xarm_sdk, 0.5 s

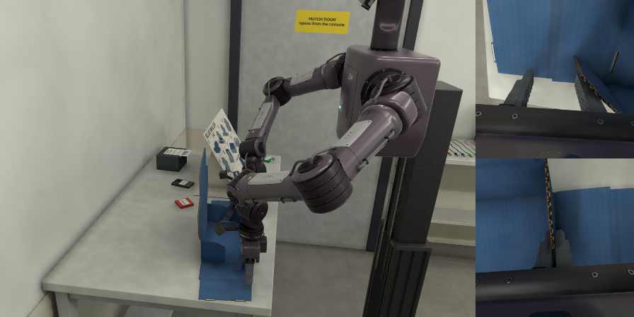R 473 -117 21, 44 2 -90, 4 -100 0, 2. L 387 193 29, 0 0 -100, 4 -100 0, 56. Base. Camera 407 1116 742, 2 -93 -37, -100 -4 3
right.set_servo_cartesian([473.3, -117.0, 20.7, -179.9, -26.4, 2.2])
right.set_gripper_position(19)
left.set_servo_cartesian([387.4, 192.8, 29.1, 180.0, 0.0, 2.2])
left.set_gripper_position(434)
base.move(0.0, 0.0, 0.0)

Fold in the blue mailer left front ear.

right.set_servo_cartesian([472.5, -117.9, 12.2, -180.0, -26.2, 2.4])
right.set_gripper_position(3)
left.set_servo_cartesian([421.6, 140.0, 29.2, 179.9, -0.1, 2.4])
base.move(0.1, 0.0, 0.0)
